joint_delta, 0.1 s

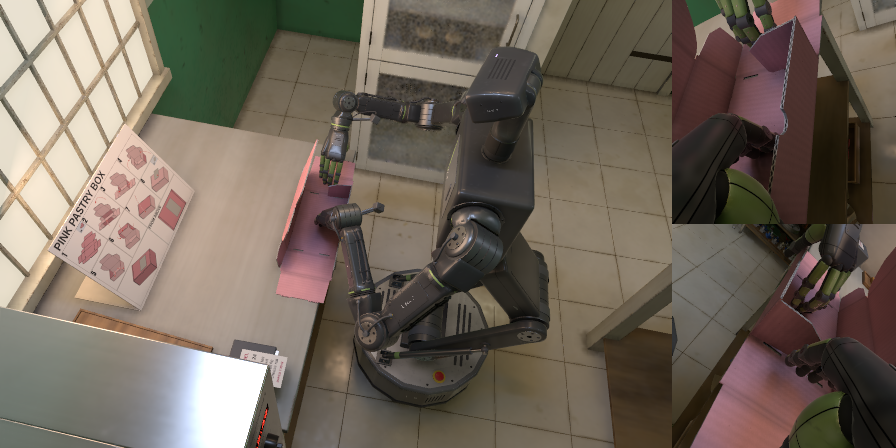R joints 22 39 -18 99 81 -89 -65, 416 -209 821, 4 7 -100, -1 100 7, 96, tips 15 -12 123, 22 108 123, 4 107 125, -12 106 121, -27 102 104. L joints 32 27 -52 120 40 -84 9, 365 33 815, -7 11 -99, -57 81 13, 96, tips 15 13 123, 21 -102 125, 4 -107 125, -13 -107 122, -28 -104 103. Torso joints 402. Base. Camera 252 847 2075, 8 -56 -83, -98 -21 4

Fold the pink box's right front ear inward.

R547510510400512460432500i499498500m500500500r500500500l499503498 L504496495487507490496500t500499501i500496498m500497501r500500500l500499499 B500500500
